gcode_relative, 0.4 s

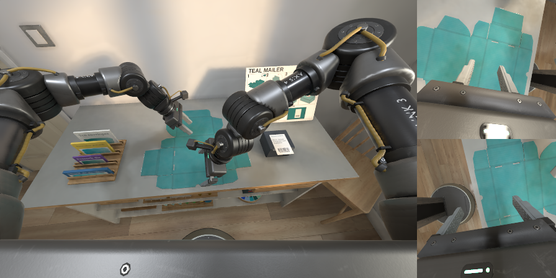R 373 21 170, 12 39 -91, 98 9 17, 110. L 574 86 159, 5 -53 -85, -100 -10 0, 52. Base. Head 0 53. Camera 125 0 661, 61 0 -80, 0 -100 0

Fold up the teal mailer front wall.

T1 G91 G1 X-7.9 Y-1.2 Z-22.8 A0.0 B-2.2 C0.0 S70.0
T2 G91 G1 X9.2 Y0.4 Z-56.3 A0.0 B0.0 C-0.2 S92.0
